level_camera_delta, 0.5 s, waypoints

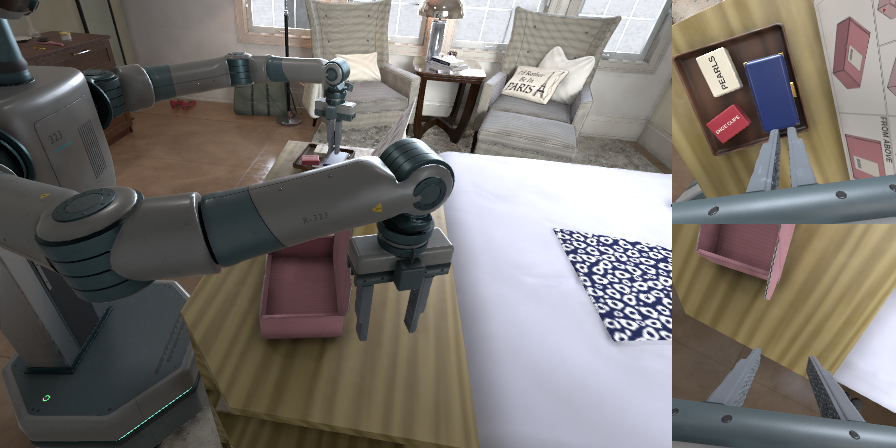R 97 460 373, 0 100 0, 97 0 22, 68. L 16 555 1206, 1 100 0, 92 -1 -38, 12. Base. Camera 641, 2 59 81, 100 -4 0

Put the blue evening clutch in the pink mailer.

R500500500 L500500500500500500489 B500500500
